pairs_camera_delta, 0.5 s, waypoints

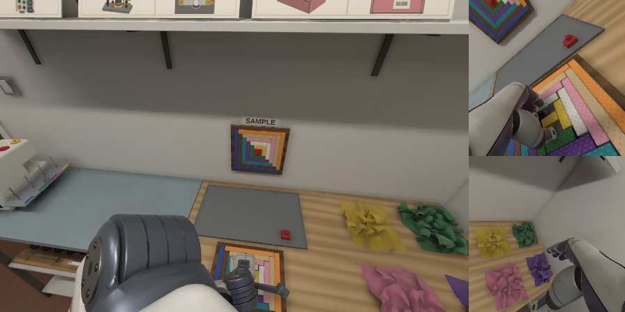R 448 45 308, 0 81 58, 86 -30 42, 96, tips 15 -12 123, 21 106 124, 4 106 125, -13 107 122, -28 104 102. L 43 400 665, 1 79 62, -12 61 -78, 10, tips 16 -29 124, 15 -66 125, 7 -44 67, -10 -42 60, -22 -40 54. Base. Camera 739, 0 -81 -58

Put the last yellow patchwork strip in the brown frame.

R: position x=+0 y=+0 z=+0 | L: position x=-1 y=-4 z=-3 rotation rx=+14.7 ry=+1.4 rz=-1.0 grip=+3 thumb thumb_x=+0 thumb_y=+3 thumb_z=+0 index index_x=+0 index_y=+0 index_z=+0 middle middle_x=+0 middle_y=+1 middle_z=+3 ring ring_x=+0 ring_y=+1 ring_z=+2 little little_x=+0 little_y=+0 little_z=+3
